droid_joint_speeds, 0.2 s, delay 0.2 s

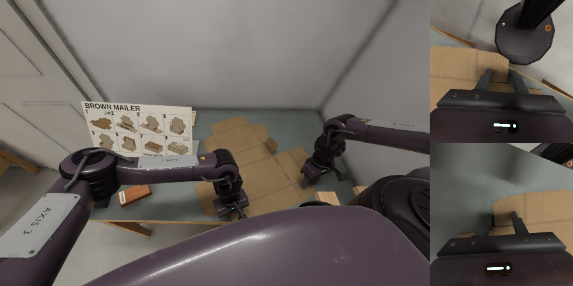R joints 82 93 -119 101 -67 0 -85, 231 -486 16, -25 8 -96, -1 100 9, 45. L joints 69 -9 -107 88 -69 -7 6, 227 -140 16, -24 -9 -97, -2 100 -8, 45. Torso joints 752. Base. Head -20 54. Camera 123 -29 673, 54 -20 -81, -34 -94 0

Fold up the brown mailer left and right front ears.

[0.00, 0.01, 0.03, 0.09, -0.03, -0.03, 0.08, 0.59, 0.01, -0.03, 0.02, -0.02, -0.02, 0.01, 0.01, 0.59, -0.001, 0.000, 0.000, 0.00, 0.00, 0.00]
